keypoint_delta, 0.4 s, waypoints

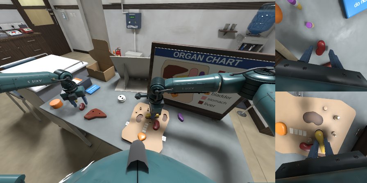R 84 449 303, 0 100 1, -4 -1 100, 20. L -368 456 388, 0 100 1, 94 0 34, 54. Base. Head 0 42. Camera 493, 0 67 74, 100 0 0

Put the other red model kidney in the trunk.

R500511500500501505500501496 L500513500
